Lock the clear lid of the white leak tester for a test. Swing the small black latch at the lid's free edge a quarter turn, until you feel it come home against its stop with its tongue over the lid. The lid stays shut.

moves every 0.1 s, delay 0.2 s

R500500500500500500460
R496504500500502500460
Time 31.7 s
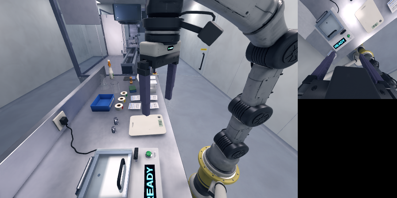C532 R502543307500600500568500573080e568510317

R490510501500506500460
R483523502500513500467
R476537502500519500500
R474546502500523500500
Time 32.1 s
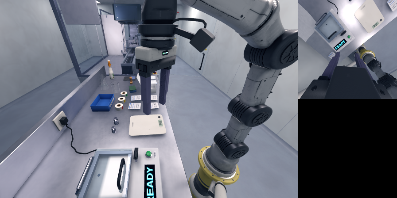C532 R498548307500600500575500566034e566510316

R476550502500524500500
R480552502500524501500
R484553502500524501500
R488550501500522500500
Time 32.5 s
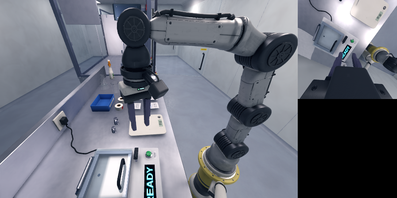C532 R489566308501600500592499540030e561511316

R491546501500520500500
R494537501500516501500
R497525500500511501500
R498513500500506500500
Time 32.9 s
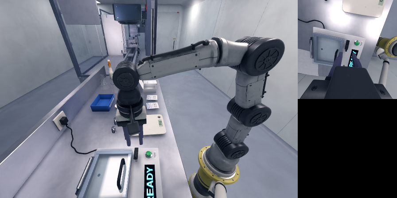C532 R484589309500600500600500507030e555514316

R499505500500502500500
hold
hold
R501508500
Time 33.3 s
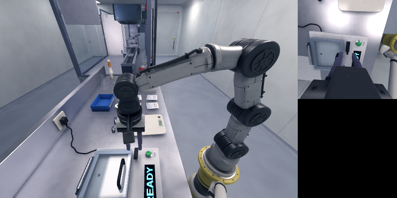C532 R483593309500600500600500501030e554514316

R501517500
R501521500
R501521500
R500516500
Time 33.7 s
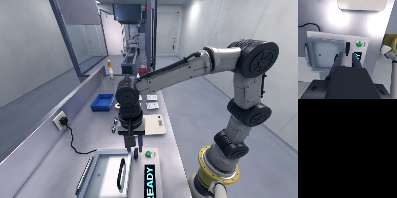C532 R483598309500600500600500501030e553515316

R500511500
R500506500
R500502500
hold
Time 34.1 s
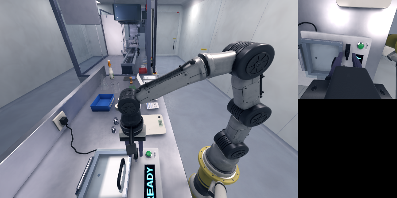C532 R483604309500600500600500501030e551516316

R500499500500500500476
hold
R500500500
hold
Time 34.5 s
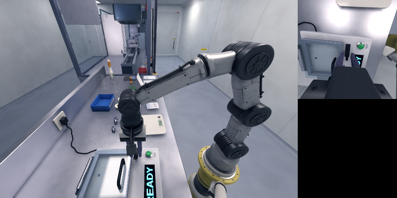C532 R483604309500600500600500501008e551516316

R500500500500498500500
R500500500500488500497
R500500500500475500500
R500500500500462500500
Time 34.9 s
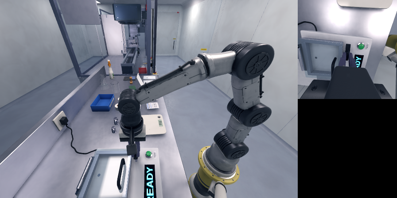C532 R483604309500600500600500505008e551516316

R500500500500452500500
R500500500500448500500
R500500500500448500500
R501500500500451500500
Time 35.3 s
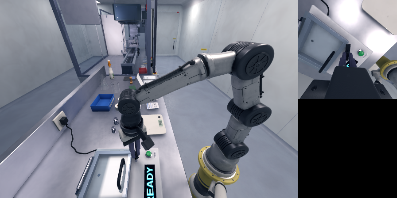C532 R483604309500600500580500561008e551516316

R501500500500456500500
R501500500500464500500
R501500500500472500500
R501500500500479500500
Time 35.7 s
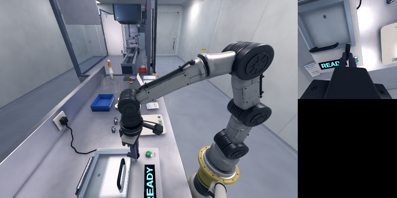C532 R483604309500600500517500599008e551516316

R501500500500486500500
R501500500500493500500
hold
hold
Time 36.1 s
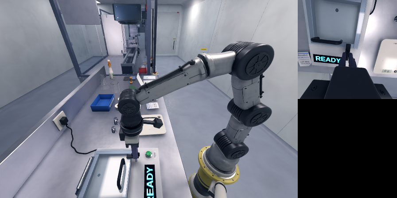C532 R483604309500600500496500600008e552516316

R500500500500498500522
hold
R500500500
hold
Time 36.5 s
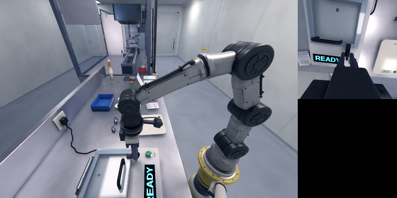C532 R483604309500600500495500600029e551516315

R500498500
R500487500
R500472500
R500459500
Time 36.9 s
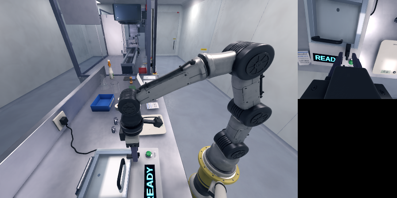C532 R483603309500600500494500600030e552516316

R500452500
R500455500
R500465500
R500481500
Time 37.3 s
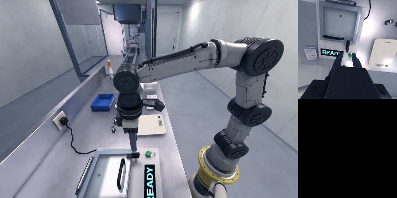C532 R483582309500600500494500600030e556513316

R500494500
hold
hold
hold
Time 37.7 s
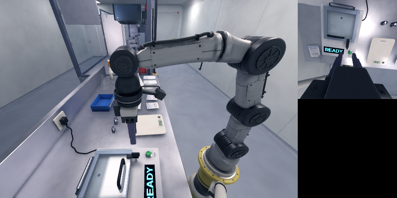C532 R483577309500600500494500600030e556513316

hold
hold
hold
hold
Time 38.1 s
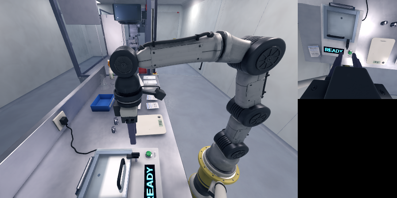C532 R483578309500600500494500600030e556513316

hold
hold
hold
hold
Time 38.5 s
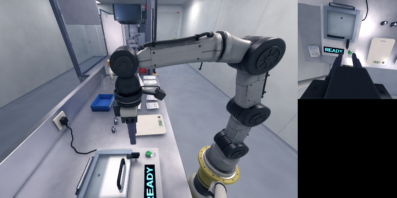C532 R483578309500600500494500600030e556513316

done
